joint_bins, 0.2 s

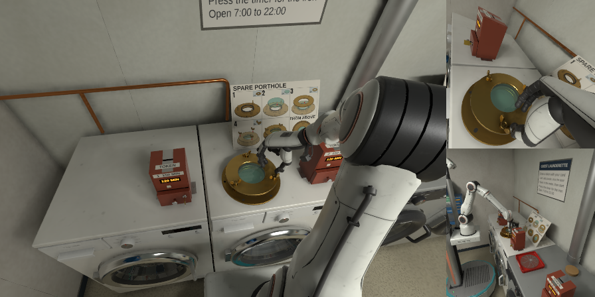R joints 29 16 117 35 59 -123, 540 -100 927, -3 5 -100, 71 70 2, 40, tips 22 36 176, 34 97 178, 8 98 178, -14 58 94, -30 56 85. Torso joints 519. Base. Head -6 46. Camera 23 147 1587, 69 -7 -72, -10 -99 0

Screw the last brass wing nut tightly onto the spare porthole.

132 116 145 130 127 121 80 127 128 129 128 128 128 128 128 128 128 128 128 128 128 128 128 128 128 128 128 128
